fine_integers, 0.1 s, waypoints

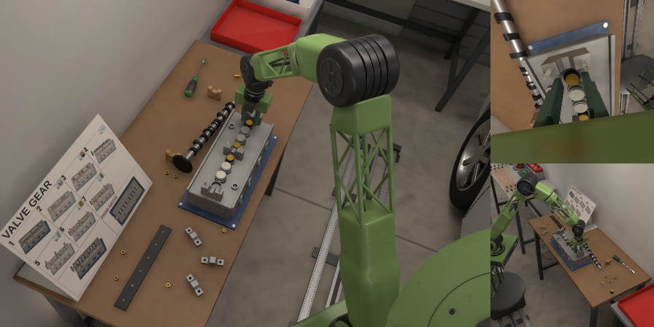R 803 -19 113, 0 0 -100, -74 -67 0, 33. Base. Camera -2 523 1205, 48 -33 -81, -44 -89 11
80282,-1923,11286,28692,-12795,-21,3319,0,0,0

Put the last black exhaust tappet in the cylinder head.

80344,-2012,14020,28657,-12745,-1,4218,-10,10,2
